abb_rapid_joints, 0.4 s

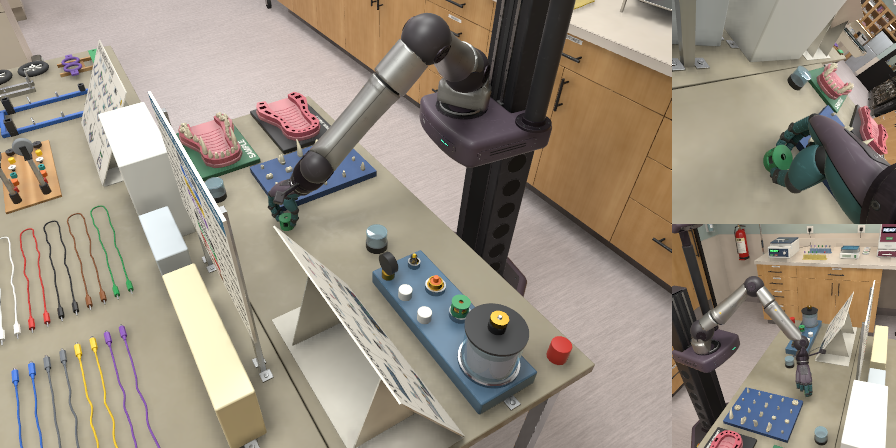R joints -39 56 -28 88 -23 36 101, 604 77 29, 0 0 -100, 51 -86 0, 28, tips 15 23 124, 23 67 125, 6 67 126, -9 40 65, -21 39 59. Torso joints 677. Base. Camera 792 1080 923, -23 -70 -67, -94 35 -5
MoveAbsJ [-38.7,56.3,-28.2,88.1,-23.3,36.1,101.2], vmax, fine, tool0;
g_MoveTo 28.3;
Set_thumb [15.0,23.2,124.3];
Set_index [23.5,66.6,125.5];
Set_middle [6.4,66.5,125.7];
Set_ring [-9.5,40.1,65.0];
Set_little [-21.2,39.3,58.8];
Set_torso [677.5];
Set_base [0.0,0.0,0.0];

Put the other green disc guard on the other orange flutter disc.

MoveAbsJ [-38.8,53.9,-28.3,88.6,-23.3,37.5,99.9], vmax, fine, tool0;
g_MoveTo 11.2;
Set_thumb [16.1,35.3,121.7];
Set_index [23.3,59.6,123.5];
Set_middle [6.5,59.6,122.6];
Set_ring [-9.4,40.0,60.7];
Set_little [-20.2,39.3,55.2];
